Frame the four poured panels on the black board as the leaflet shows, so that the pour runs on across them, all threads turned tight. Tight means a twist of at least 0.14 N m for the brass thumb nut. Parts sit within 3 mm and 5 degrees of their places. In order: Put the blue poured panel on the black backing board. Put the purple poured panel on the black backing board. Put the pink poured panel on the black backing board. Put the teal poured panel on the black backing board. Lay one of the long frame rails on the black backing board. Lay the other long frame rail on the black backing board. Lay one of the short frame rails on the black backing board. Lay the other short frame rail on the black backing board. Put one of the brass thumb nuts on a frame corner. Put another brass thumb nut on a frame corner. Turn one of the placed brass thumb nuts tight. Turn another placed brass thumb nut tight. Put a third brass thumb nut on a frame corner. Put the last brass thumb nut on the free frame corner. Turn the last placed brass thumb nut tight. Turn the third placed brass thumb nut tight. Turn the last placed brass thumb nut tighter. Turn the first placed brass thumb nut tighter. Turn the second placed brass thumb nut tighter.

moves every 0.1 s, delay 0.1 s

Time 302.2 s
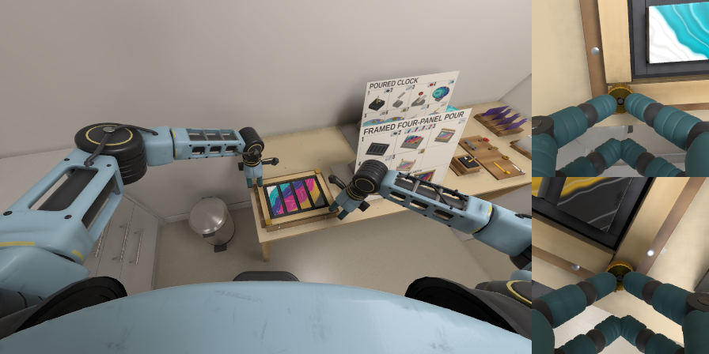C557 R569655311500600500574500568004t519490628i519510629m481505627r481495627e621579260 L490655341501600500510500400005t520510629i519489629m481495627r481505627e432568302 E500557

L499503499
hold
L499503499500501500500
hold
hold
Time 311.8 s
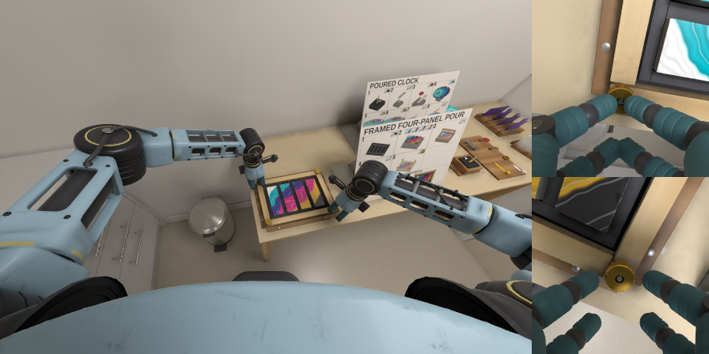C557 R569655311500600500578500563030t519477631i519524631m481523631r481477631e621579259 L491654339500600501538501408004t518510630i519490630m481494628r481505628e431569301 E500557

R499494499t500498500i500501500m500502500r500498500 L499500499t501487494i500520489m500512492r500488492
R499485499 L498502498499499500500t501499499i500506497m500498499r500503499
R501471500 Lt501511501i500490501m500482503r500519503
R504459501 Lt501515502i500485502m500478504r500523504
R507454501 L499502498500499501500t500516502i500482502m500482503r500518503
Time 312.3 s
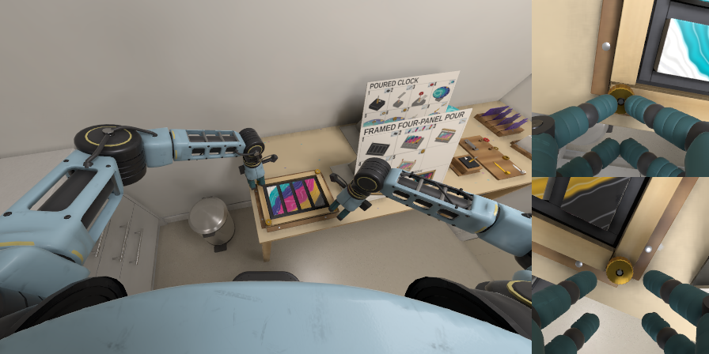C557 R569647311500600500578500563033t519475631i519525631m481525631r481475631e623576259 L491655339501600500539500408015t519519631i519487629m481481630r481518630e431569302 E500557

R508456502 Lt500508500i500482502m500491501r500509501
R508465501 L499494499t500502499i500493500m500497500r500503500
R506475501 L499484499t500499500i500499500m500500501
R504484500 L496471493i500503500m500501500r500499500
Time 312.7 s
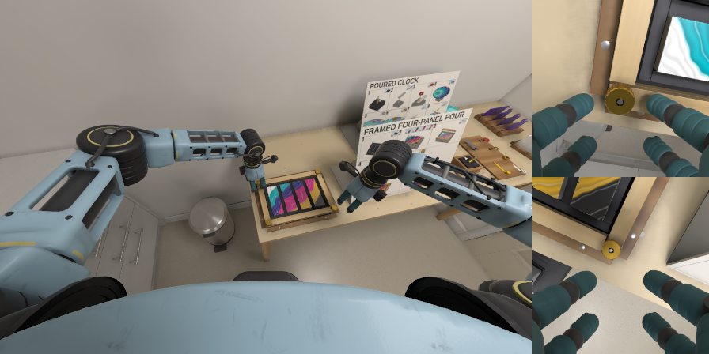C557 R572635311500600500578500563033t519475631i519525631m481525631r481475631e625570257 L491654339499600500540500408038t519526631i519472631m481473631r481527631e431568302 E500557

L491461484
L484455474
L480455467
L479461465m500501500r500499500
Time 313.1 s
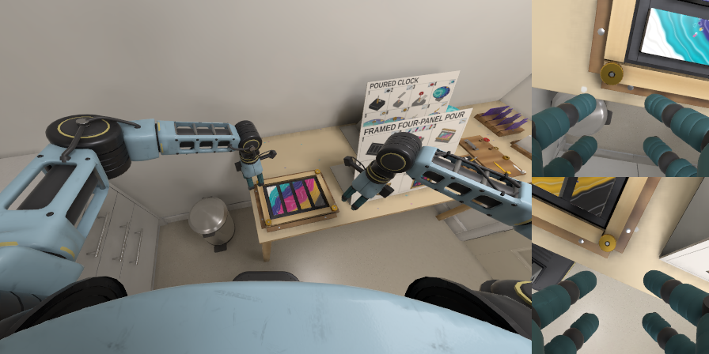C557 R573632312500600500578500563033t519475631i519525631m481525631r481475631e625569257 L487639332500600501540501408034t519525631i519475631m481474631r481526631e421560300 E500557

L481467468499500500500
L485475475
L489483482
L493490489
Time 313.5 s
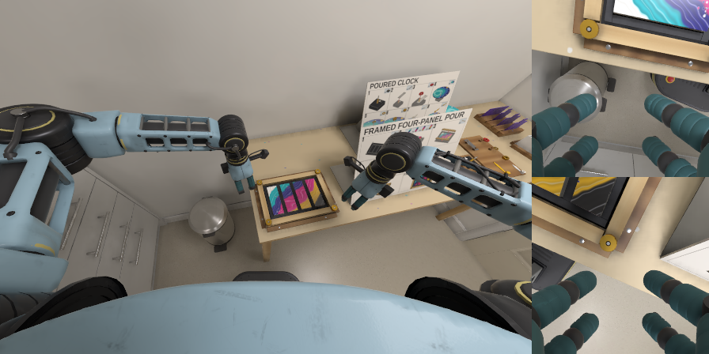C557 R573632312500600500578500563033t519475631i519525631m481525631r481475631e626570257 L482629323500600501540501408034t519525631i519475631m481475631r481525631e412555297 E500557

L497495493
hold
hold
hold
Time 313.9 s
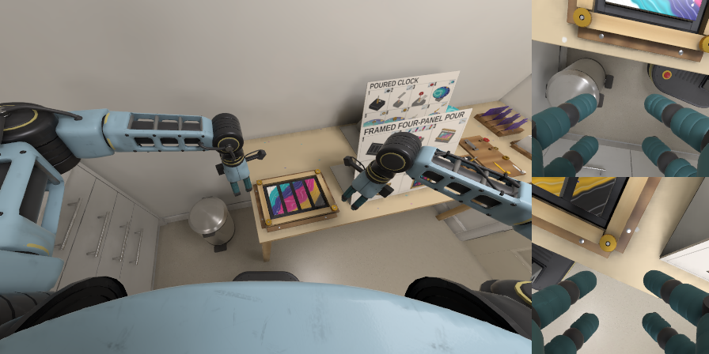C557 R573632312500600500578500563033t519475631i519525631m481525631r481475631e625570257 L481628321500600500540500408034t519525631i519475631m481475631r481525631e411554296 E500557

hold
hold
hold
hold
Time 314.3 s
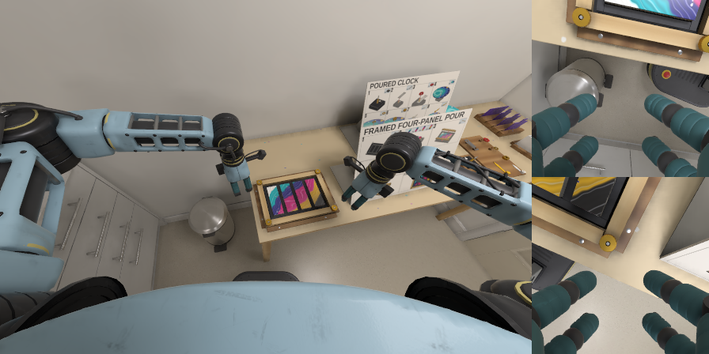C557 R573632312500600500578500563033t519475631i519525631m481525631r481475631e625570257 L481628321500600500540500408034t519525631i519475631m481475631r481525631e411554296 E500557

hold
hold
hold
hold
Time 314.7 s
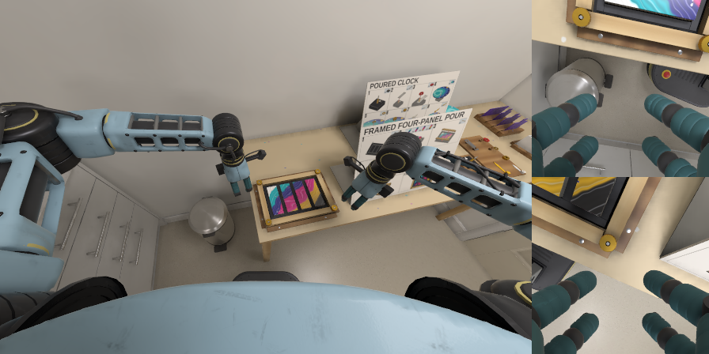C557 R573632312500600500578500563033t519475631i519525631m481525631r481475631e625570257 L481628321500600500540500408034t519525631i519475631m481475631r481525631e411554296 E500557

done
